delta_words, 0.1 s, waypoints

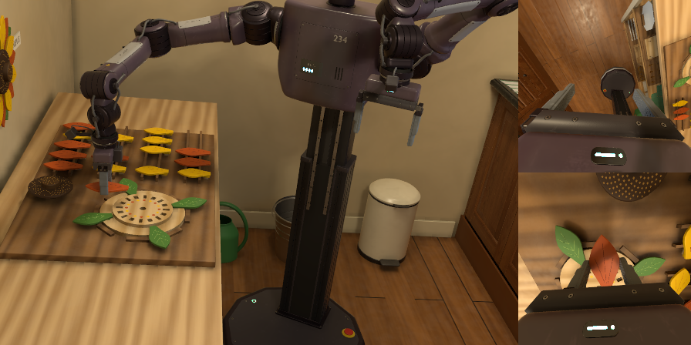R -328 883 1534, 1 100 0, -7 0 100, 54. L 332 559 1303, 0 100 0, -93 0 37, 110. Base. Camera 980, 5 46 88, 99 -10 0

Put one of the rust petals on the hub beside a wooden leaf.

R left 8 down 15 near 22 tipaway 0 close 11 L away 1 tipaway 0 B500500500
